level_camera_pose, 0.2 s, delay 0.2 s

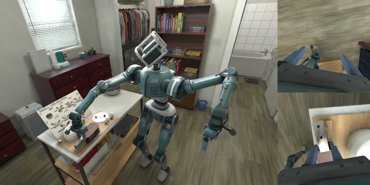R -455 815 774, -1 100 1, -94 -1 34, 36. L 383 675 581, -1 100 0, -79 -1 -61, 110. Base. Camera 906, -2 49 87, 100 4 0
R386704444499600501406499534036 L596669395499600500421499439110 B500500500

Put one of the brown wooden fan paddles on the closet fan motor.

R386704444499600501406499534000
